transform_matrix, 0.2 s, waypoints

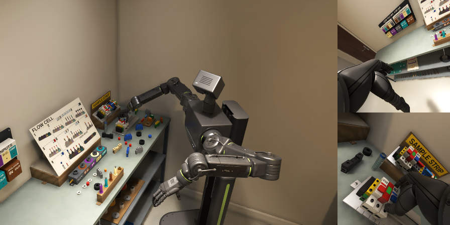R 451 -573 73, 1 0 -100, 84 -55 1, 25, tips 11 14 104, 12 65 105, 6 38 53, -9 36 48, -18 35 43. L 359 468 350, 0 0 -100, -100 0 0, 81, tips 13 10 103, 18 -89 104, 3 -90 105, -11 -90 102, -24 -88 86. Base. Camera 589 1232 1193, -22 -84 -49, -97 21 8
right matrix: 0.546 0.838 0.013 0.451 0.838 -0.546 0.003 -0.573 0.010 0.010 -1.000 0.073; gripper: 0.025; thumb: 0.011 0.014 0.104; index: 0.012 0.065 0.105; middle: 0.006 0.038 0.053; ring: -0.009 0.036 0.048; little: -0.018 0.035 0.043
left matrix: 0.000 -1.000 0.000 0.359 -1.000 0.000 -0.004 0.468 0.004 0.000 -1.000 0.350; gripper: 0.081; thumb: 0.013 0.010 0.103; index: 0.018 -0.089 0.104; middle: 0.003 -0.090 0.105; ring: -0.011 -0.090 0.102; little: -0.024 -0.088 0.086
base: 0.000 0.000 0.000

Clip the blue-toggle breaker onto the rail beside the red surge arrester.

right matrix: 0.546 0.837 0.008 0.448 0.837 -0.547 0.005 -0.575 0.008 0.004 -1.000 0.059; gripper: 0.010; thumb: 0.017 0.055 0.087; index: 0.019 0.024 0.087; ring: -0.008 0.035 0.048
left matrix: 0.000 -1.000 -0.002 0.360 -1.000 0.000 -0.001 0.467 0.001 0.002 -1.000 0.351
